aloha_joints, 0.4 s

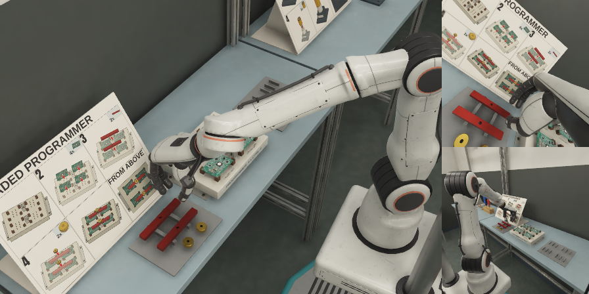R joints -35 0 116 -51 48 53, 546 253 78, 1 -1 -100, 99 -10 1, 31, tips 22 40 177, 34 93 178, 9 93 177, -14 57 94, -30 55 85. Torso joints 396. Base. Camera 20 961 1121, 34 -61 -71, -88 -48 0
[-0.615, -0.001, 2.019, -0.884, 0.833, 0.922, 0.23, 0.022, 0.040, 0.177, 0.034, 0.093, 0.178, 0.009, 0.093, 0.177, -0.014, 0.057, 0.094, -0.030, 0.055, 0.085, 0.396, 0.000, 0.000, 0.000]

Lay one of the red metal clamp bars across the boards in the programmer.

[-0.613, 0.001, 2.030, -0.885, 0.808, 0.944, 0.23, 0.021, 0.040, 0.177, 0.034, 0.092, 0.178, 0.009, 0.093, 0.177, -0.014, 0.057, 0.093, -0.030, 0.056, 0.085, 0.396, 0.000, 0.000, 0.000]
